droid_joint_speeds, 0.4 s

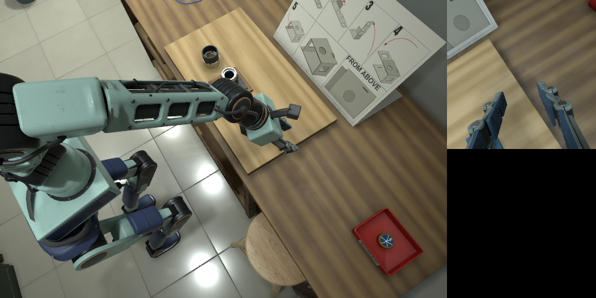R joints 65 30 42 108 -47 24 -145, 545 -308 109, 44 -24 -86, -47 -88 0, 53. Torso joints 269. Base. Camera 270 -472 811, 16 33 -93, 77 -63 -8

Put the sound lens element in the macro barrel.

[-0.29, -0.23, 0.00, 0.35, -0.07, -0.10, 0.26, 0.59, 0.000, 0.000, 0.000, 0.000]
